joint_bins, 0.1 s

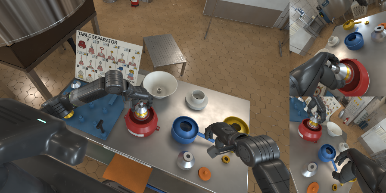R joints 105 89 -96 124 89 -57 6, 398 -329 194, 1 0 -100, 86 50 1, 26, tips 15 26 124, 24 67 125, 7 67 125, -10 41 66, -21 40 59. L joints 58 20 -50 107 49 -87 20, 470 -3 142, -4 -1 -100, -72 70 3, 56, tips 15 -11 125, 24 -82 126, 6 -81 125, -10 -40 63, -22 -39 56. Torso joints 257. Base. Camera 62 -188 810, 56 23 -79, 39 -92 1

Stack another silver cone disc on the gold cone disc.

128 128 128 128 128 128 128 70 128 128 128 128 128 128 128 128 128 128 128 128 128 128 128 126 129 127 128 127 130 127 109 128 128 128 128 128 128 128 128 128 128 128 128 128 128 128 128 128 128 128
